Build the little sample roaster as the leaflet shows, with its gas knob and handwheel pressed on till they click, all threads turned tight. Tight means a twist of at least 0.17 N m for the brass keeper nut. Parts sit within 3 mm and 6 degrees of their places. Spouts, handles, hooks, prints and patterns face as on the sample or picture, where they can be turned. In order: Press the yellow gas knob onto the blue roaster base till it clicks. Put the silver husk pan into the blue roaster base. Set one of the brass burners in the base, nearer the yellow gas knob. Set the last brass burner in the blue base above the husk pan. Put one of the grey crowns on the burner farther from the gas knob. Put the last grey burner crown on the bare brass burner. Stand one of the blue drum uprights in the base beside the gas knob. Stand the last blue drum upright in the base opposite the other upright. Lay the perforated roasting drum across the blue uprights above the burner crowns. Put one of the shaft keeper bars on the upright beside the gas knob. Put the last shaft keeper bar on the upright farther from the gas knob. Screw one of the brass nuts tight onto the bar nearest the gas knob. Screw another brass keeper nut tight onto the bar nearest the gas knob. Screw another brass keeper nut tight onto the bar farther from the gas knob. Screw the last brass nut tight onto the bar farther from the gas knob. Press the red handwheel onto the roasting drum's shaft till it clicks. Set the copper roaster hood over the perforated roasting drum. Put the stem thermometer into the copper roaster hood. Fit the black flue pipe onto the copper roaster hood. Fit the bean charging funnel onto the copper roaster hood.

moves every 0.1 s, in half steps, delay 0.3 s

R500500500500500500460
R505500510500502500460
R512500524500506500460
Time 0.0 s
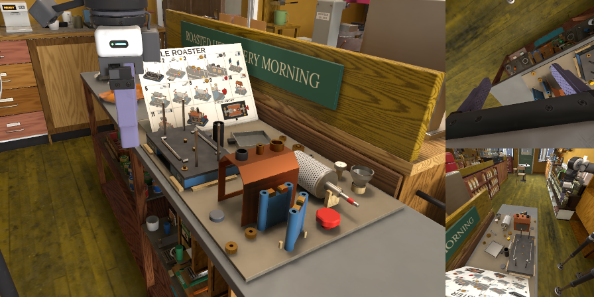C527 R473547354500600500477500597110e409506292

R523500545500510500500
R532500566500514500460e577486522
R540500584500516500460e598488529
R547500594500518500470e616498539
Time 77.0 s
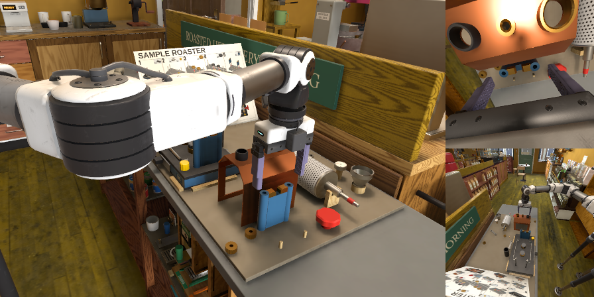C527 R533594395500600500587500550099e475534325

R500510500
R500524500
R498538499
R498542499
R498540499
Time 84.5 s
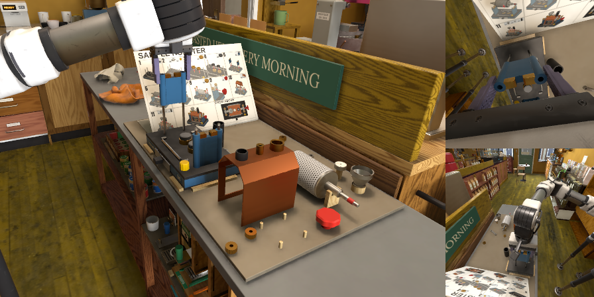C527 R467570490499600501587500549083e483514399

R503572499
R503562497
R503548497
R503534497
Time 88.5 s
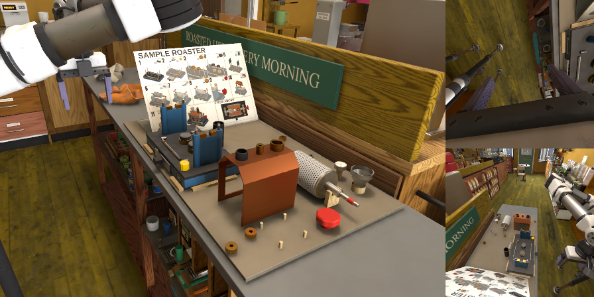C527 R416579459500600501587499550097e482509398

B516502500
B532504500
B547505499
B555506499
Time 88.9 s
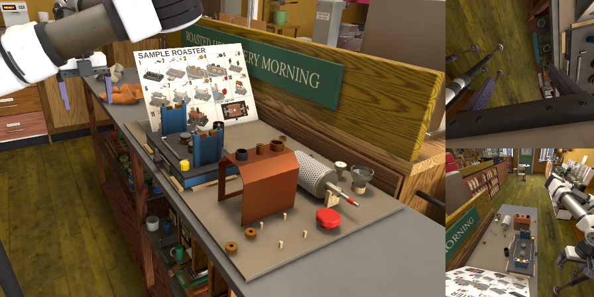C527 R416579460500600501587500550097e482509398

B556506499
B550506500
B537504500
B520502500
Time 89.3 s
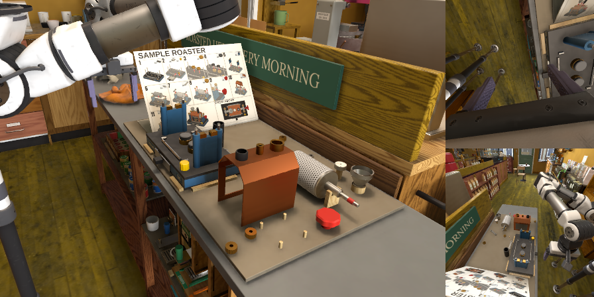C527 R431579465500600501587500550097e498509403

hold
hold
hold
hold
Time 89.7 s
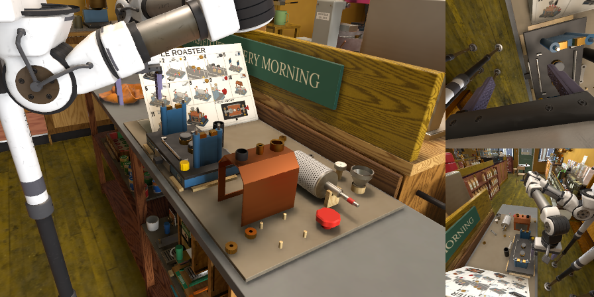C527 R447579471500600501587500549097e513509409

hold
hold
R516500493500500500497
R537500487
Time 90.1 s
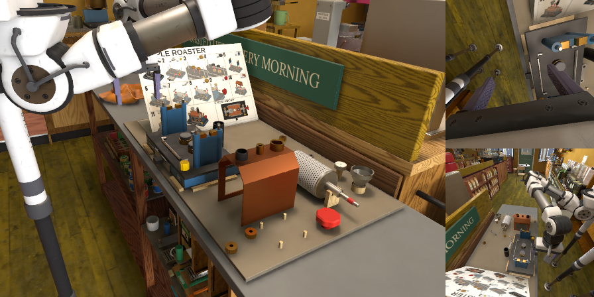C527 R446579470500600501587500550097e512509408

R564500478
R582500472
R597500465
R608500460
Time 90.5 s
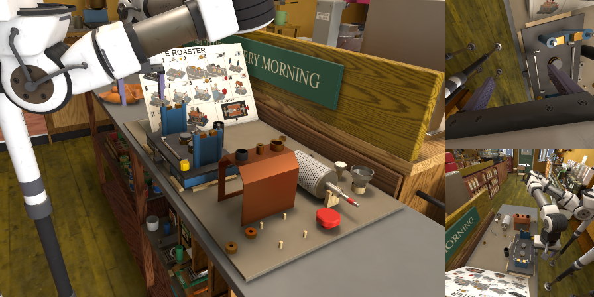C527 R451579469500600501587500550094e514510405

R612500460
R612500460
R611500462
R612500460
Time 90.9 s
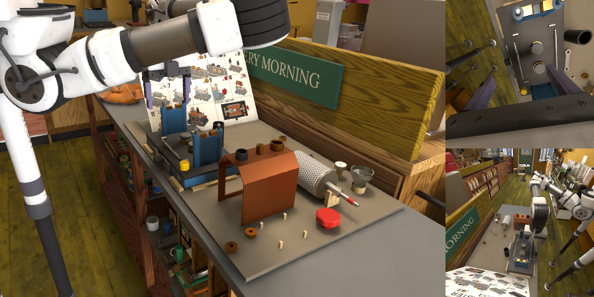C527 R468579463500600501587500550094e517513386

R612500460
R612500460
R611500462
R611500462
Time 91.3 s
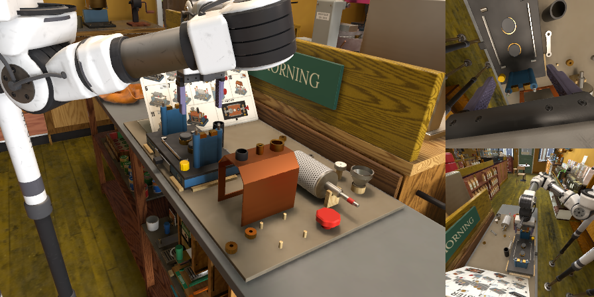C527 R493579454499600501587500550094e516517367

R611498462499500497500
R611498462
R609500461
R612502460
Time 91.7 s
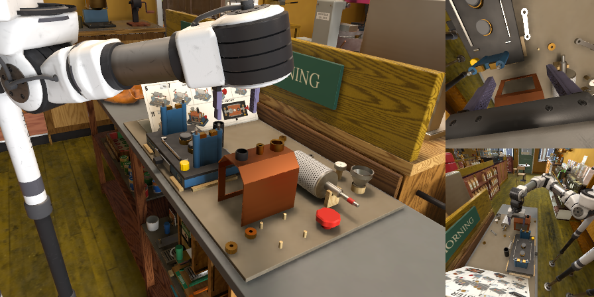C527 R515579446499600501587500550094e513520356

R612504460
R609508461
R607520462
R598536467
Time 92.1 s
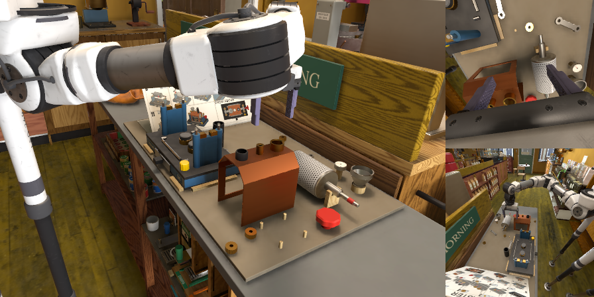C527 R538579438500600500587500550094e512522351

R566562478
R530580490
R507572498
R502550501
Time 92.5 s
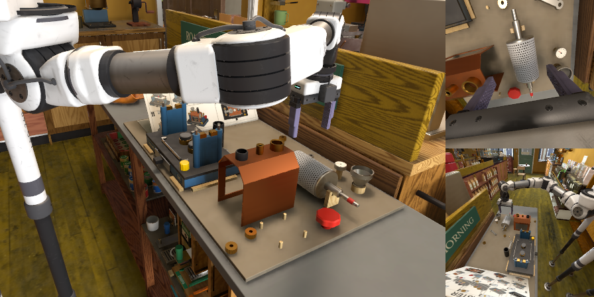C527 R558584431500600500587500550094e513525352

R499526502
hold
R498500499500498500500
hold
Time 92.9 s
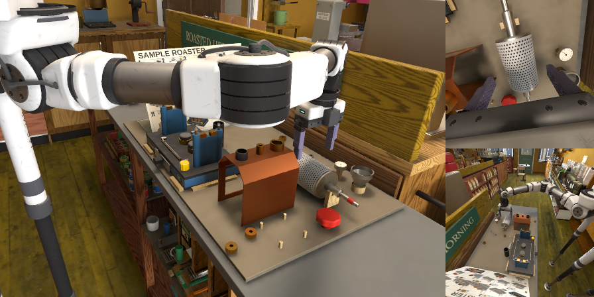C527 R560597430500600500587500550094e514532353

hold
hold
R499512502
R499524502
